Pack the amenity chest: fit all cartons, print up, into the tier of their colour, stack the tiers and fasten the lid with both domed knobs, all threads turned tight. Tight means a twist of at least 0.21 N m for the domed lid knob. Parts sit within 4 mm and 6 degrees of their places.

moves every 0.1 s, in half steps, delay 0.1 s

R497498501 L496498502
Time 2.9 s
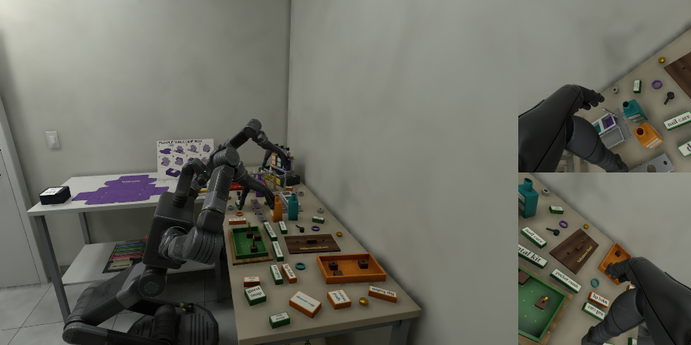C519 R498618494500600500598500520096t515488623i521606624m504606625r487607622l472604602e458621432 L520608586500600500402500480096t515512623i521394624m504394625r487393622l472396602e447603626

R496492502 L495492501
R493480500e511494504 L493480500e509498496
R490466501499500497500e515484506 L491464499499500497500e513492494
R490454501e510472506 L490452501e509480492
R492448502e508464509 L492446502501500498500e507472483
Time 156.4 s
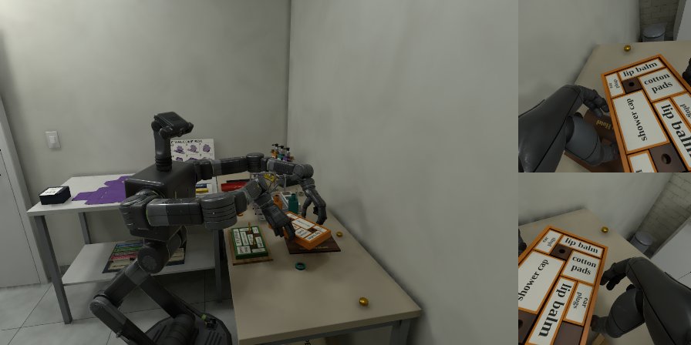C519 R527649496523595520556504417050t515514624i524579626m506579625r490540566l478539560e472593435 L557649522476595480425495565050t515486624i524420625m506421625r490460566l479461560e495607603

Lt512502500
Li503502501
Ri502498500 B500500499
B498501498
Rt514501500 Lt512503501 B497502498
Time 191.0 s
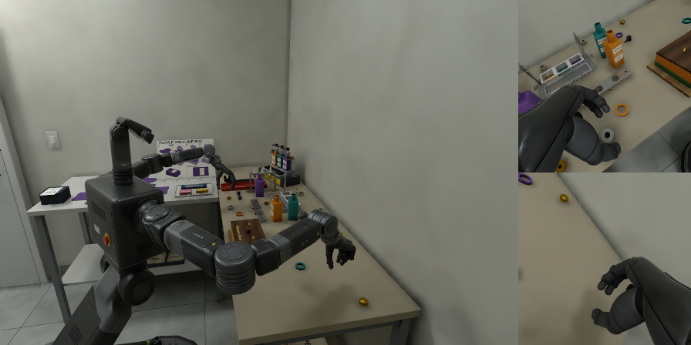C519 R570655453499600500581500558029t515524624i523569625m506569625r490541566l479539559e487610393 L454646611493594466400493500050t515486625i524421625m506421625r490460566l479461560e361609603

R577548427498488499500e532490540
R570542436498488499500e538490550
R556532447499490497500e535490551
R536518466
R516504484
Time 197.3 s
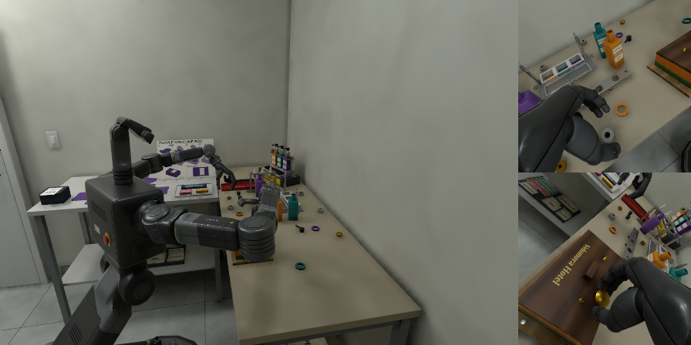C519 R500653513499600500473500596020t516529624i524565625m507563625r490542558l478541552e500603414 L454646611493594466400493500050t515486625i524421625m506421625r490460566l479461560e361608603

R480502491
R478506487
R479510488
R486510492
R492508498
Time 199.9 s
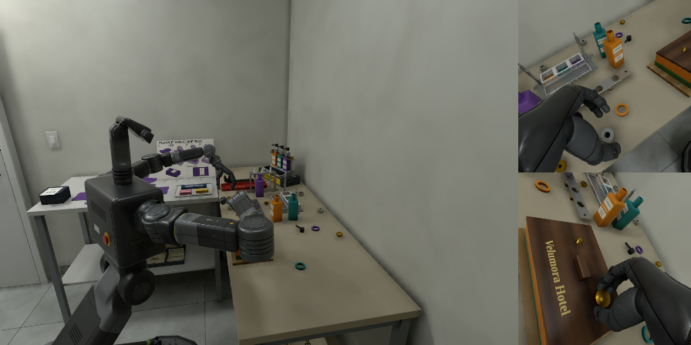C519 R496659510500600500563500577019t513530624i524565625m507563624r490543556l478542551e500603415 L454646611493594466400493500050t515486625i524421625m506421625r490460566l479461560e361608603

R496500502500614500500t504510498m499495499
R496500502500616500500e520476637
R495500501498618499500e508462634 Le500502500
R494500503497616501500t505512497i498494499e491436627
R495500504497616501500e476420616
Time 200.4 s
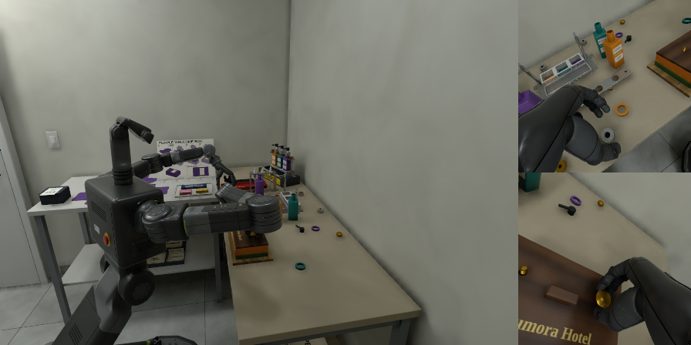C519 R495659511500600501600500503019t513529624i524564625m506562625r490543556l478542551e506597443 L454646611493594466400493500050t515486625i524421625m506421625r490460566l479461560e361608603

R498500503498616499500e472430595
R498500503498602499500e474452573
R498498503499560502500
Rt505510498
hold
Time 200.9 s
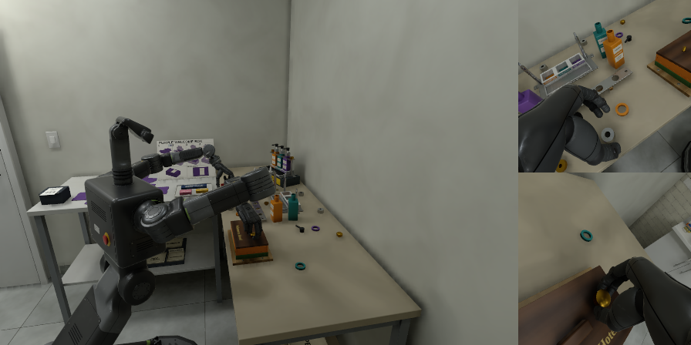C519 R495659511502600500563499423019t514530624i523565626m506563625r490543556l478542551e501584463 L454646611493594466400493500050t515486625i524421625m506421625r490460566l479461560e361609603

hold
R500496500502484501500t504509498i499493498m500496498
R502494501502464501500t501504499i500497499m500498499e498490487
R502494501499432502500t499500500i500501500m500501500
R502494501499406502500t499499500i500501500
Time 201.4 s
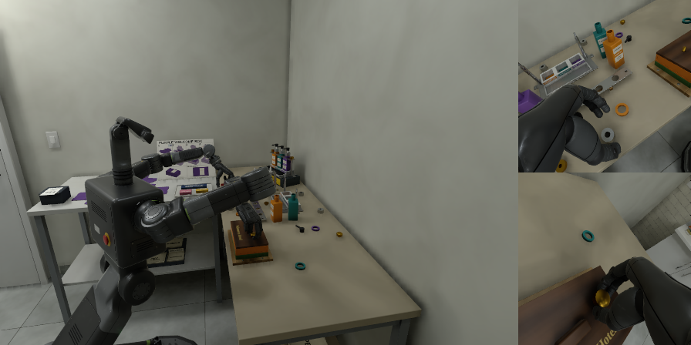C519 R495659511501600500568499427020t515530624i523566626m506563625r490543556l478542551e501583462 L454646611493594466400493500050t515486625i524421625m506421625r490460566l479461560e361608603

R500494500499390502500t500498500i500502500m500502500e505490424
R498494499500390500500t500498500i500502500m500502500
R496494500500390500500t500497500i500504500m500504500e511532390
R497494498500390500500t500497500m500503500
R499496497502388501500
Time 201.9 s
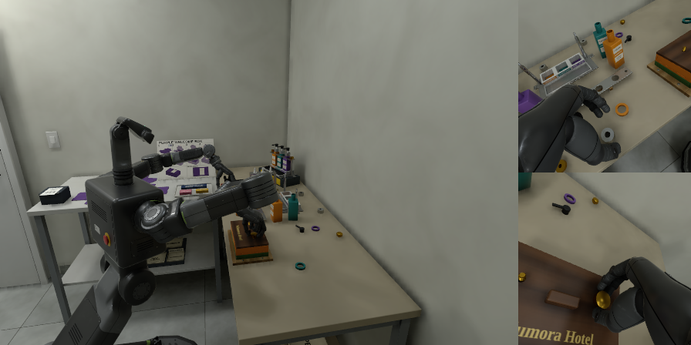C519 R495658511500600499600500506027t514526624i523569626m505567625r490543556l478542551e502583443 L454646611493594466400493500050t515486625i524421625m506421625r490460566l479461560e361608603

R499494497502388501500m500501500r500499502l501499502e483562367
R499494497500396500500i500499500r500499504l500499503
R500494500500402500500t501500500m501501500r500497505l501498506
R499494502502408501500r500499506
R500496500502414501500i501500500l500500503
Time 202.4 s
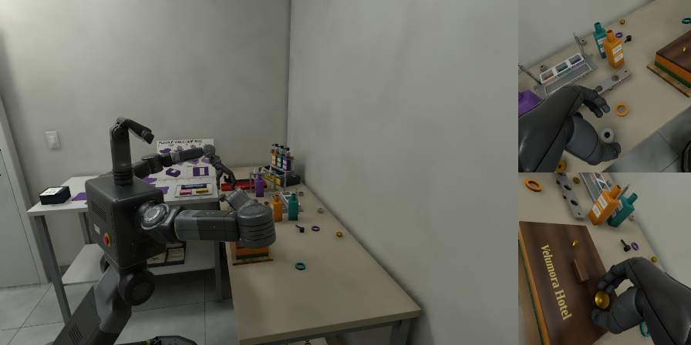C519 R495657511500600499555501583031t514524624i523570626m506570625r490541560l478540554e499597415 L454646611493594466400493500050t515486625i524421625m506421625r490460566l479461560e361609603

R500498500502418501500r500501503l500500502
R500498500500418500500r500500502l500500502
R500498500500418500500l501499502e509512512
R498498499501414498500r500499501e515524525 Le498500499
R497498498500406500500
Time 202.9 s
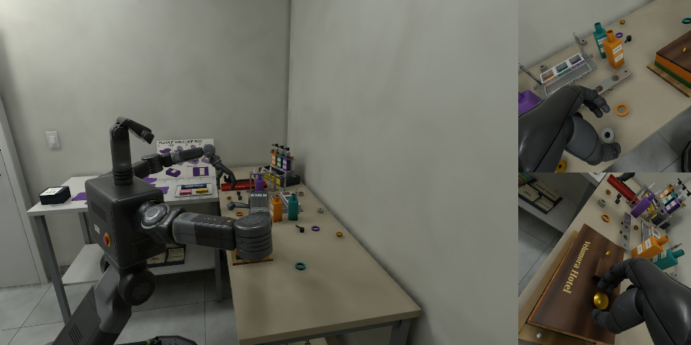C519 R495657511500600499494501600031t515524624i524570626m506570625r490541565l478539558e498600411 L454646611493594466400493500050t515486625i524421625m506421625r490460566l479461560e361608603

R497498498500398500500
R497496501500390500500
R497498501500388500500
R496500502500388500500e523494599
R497502501500388500500
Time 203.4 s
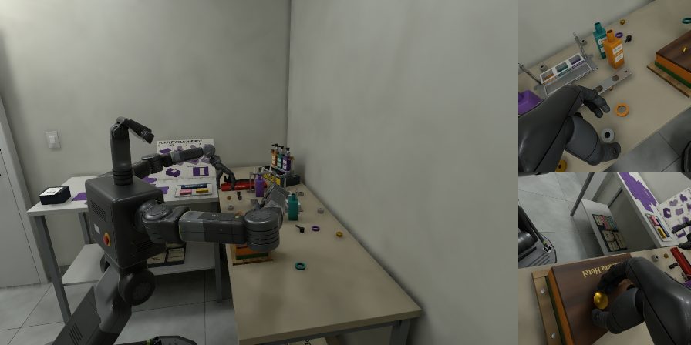C519 R496657511501600500415501553031t515524624i524570626m506570625r490540566l479539559e504603426 L454646611493594466400493500050t515486625i524421625m506421625r490460566l479461560e361608603

R496502500500388500500
R497504498500388500500e505488598
R498502499498388499500
R500500500498390499500
R498500499498388499500e490476573
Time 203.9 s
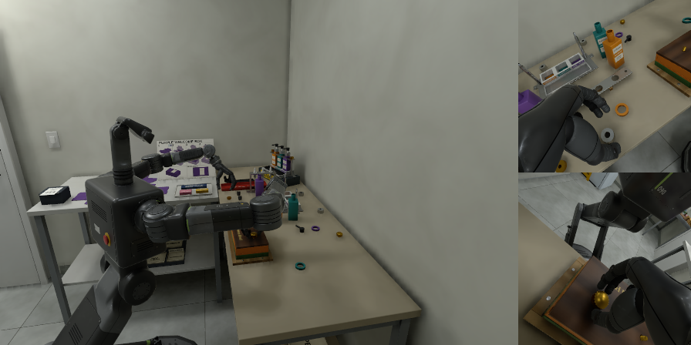C519 R495658511500600500408500461031t515524624i524570626m506570625r490540566l479539559e506601450 L454646611493594466400493500050t515486625i524421625m506421625r490460566l479461560e361609603

R498500499501398498500e486456559
R499498497499436497500
R499498497498474499500
hold
hold
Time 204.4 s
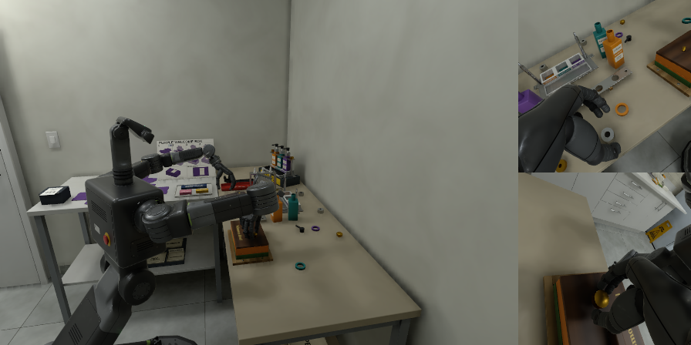C519 R495659511500600499452500412031t515524624i524570626m506570625r490540566l479539559e504596461 L454646611493594466400493500050t515486625i524421625m506421625r490460566l479461560e361608603

hold
hold
Rt500504500i500496500m500496500
Rt500505500i500494500m500495500
Rt500505500i500494500m500495500
Rt500505500i500494500m500495500
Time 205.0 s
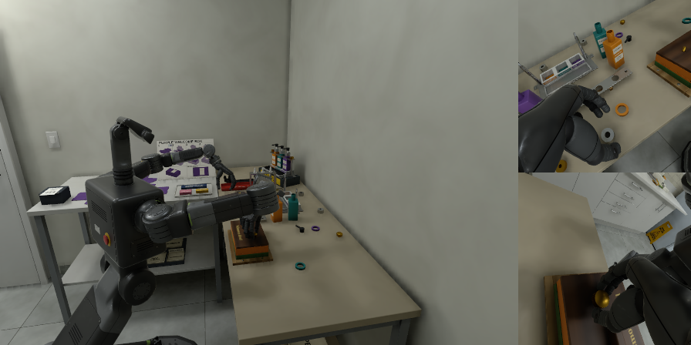C519 R495659511500600499452500412025t515527624i524567626m506567625r490540566l479539559e504596461 L454646611493594466400493500050t515486625i524421625m506421625r490460566l479461560e361608603

Rt501500500i499499500m500495500
Rt500502499i499497499m500499499
Rt501507498i499495498m500498498
Rt501512497i499492498m500496498r500500497l500500498
R498498499500510500500t501509498i499494499m500497499l501500497
R498498499503548499500r500500497
R498498499503588499500r500500497l501501497e507504460
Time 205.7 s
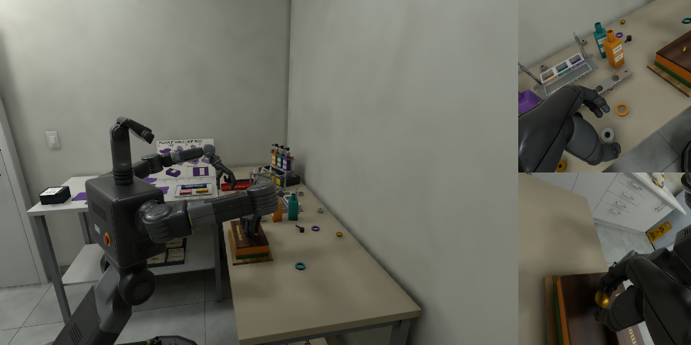C519 R495659511500600499450499413020t515529624i524565626m507564625r491540563l479539558e504596461 L454646611493594466400493500050t515486625i524421625m506421625r490460566l479461560e361608603

R499498497500610500500i499493498
R499498497500616500500r500500497l500500498
R499498497502616501500t502509498m499497499r499500497l500500498e505510412
R498498496502616501500t503510498m499496499l500500498
R498498496502614501500t503511497i499493498r500501498l500501498e491502400 Le503504499
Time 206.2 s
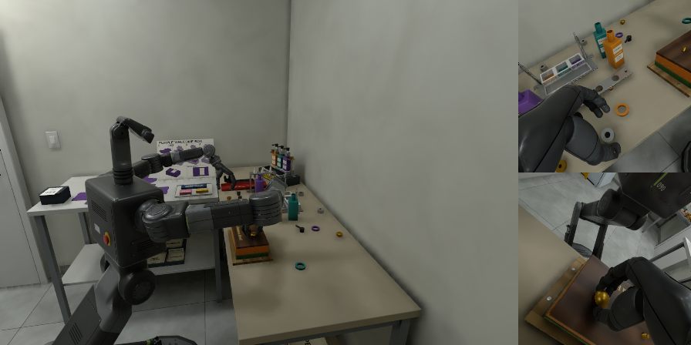C519 R496659511501600500402500482020t513529624i524564626m506563625r490540559l479539554e506598446 L454646611493594466400493500050t515486625i524421625m506421625r490460566l479461560e361608603

R497498498501614498500t504512497
R497498498501614498500l500501499
R495498497501612498500r499501499l500501499e474506406
R495498497502606501500
R494498499503596499500
